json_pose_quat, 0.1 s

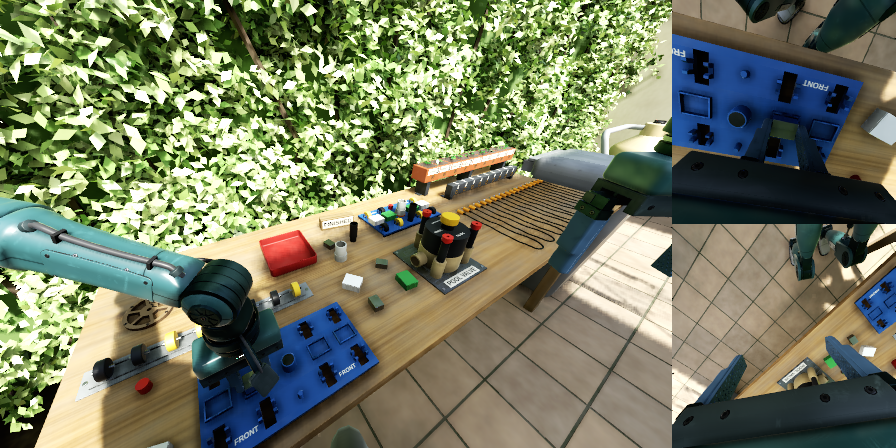R 329 -313 286, 0 0 -100, 0 100 0, 110. L 295 153 43, 0 1 -100, -54 84 1, 33. Base. Camera 118 4 462, 85 4 -53, 5 -100 0
{"right": {"position": [0.329, -0.313, 0.286], "rotation": [0.000, 0.001, 1.000, 0.001], "gripper": 0.110}, "left": {"position": [0.295, 0.153, 0.043], "rotation": [0.004, -0.283, 0.959, 0.005], "gripper": 0.033}, "base": [0.000, 0.000, 0.000]}

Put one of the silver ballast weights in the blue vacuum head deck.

{"right": {"position": [0.330, -0.312, 0.286]}, "left": {"position": [0.293, 0.153, 0.041], "rotation": [-0.003, -0.282, 0.959, 0.004], "gripper": 0.000}}
